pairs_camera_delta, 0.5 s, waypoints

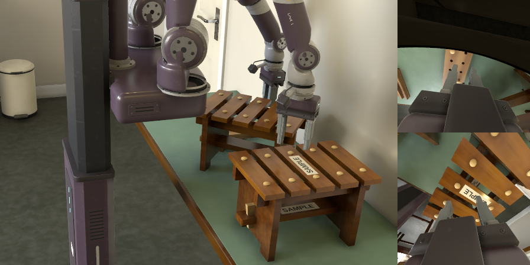R 238 21 1387, -4 91 42, 91 21 -36, 56. L 250 -111 1978, -7 91 41, 34 41 -85, 30. Base. Camera 842, 5 -91 -42

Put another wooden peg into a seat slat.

R: position x=+0 y=+0 z=+0 rotation rx=+0.0 ry=+0.0 rz=+0.1 | L: position x=-4 y=+39 z=+65 rotation rx=+0.5 ry=+0.3 rz=-0.6 | base forward=+0 left=+0 turn_left=+0.0
